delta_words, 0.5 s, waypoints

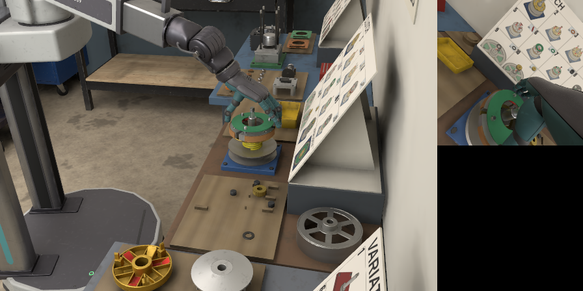R 69 547 1077, -2 100 -4, 99 1 -16, 93, tips 14 -19 117, 21 112 114, 4 114 118, -13 113 115, -28 107 95. Base. Camera 660, -2 50 87, 100 4 0

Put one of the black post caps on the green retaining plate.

R left 6 up 36 near 21 ccw 5t502501500i500501500m500500500r500500500l500502499
